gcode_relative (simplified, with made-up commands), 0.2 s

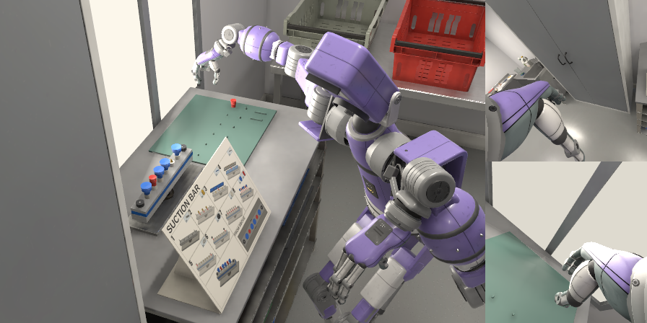R 153 -813 953, 0 1 -100, 74 -67 0, 46, tips 15 16 124, 24 77 125, 6 78 125, -10 40 66. L 434 388 1221, 0 0 -100, -100 0 0, 96, tips 15 12 123, 21 -106 124, 4 -106 125, -13 -107 122. Base. Camera 959 881 2033, -39 -68 -62, -87 50 0

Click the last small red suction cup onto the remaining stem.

T1 G91 G1 X-0.5 Y-1.1 Z-0.7 A0.0 B0.0 C0.0 S46.1
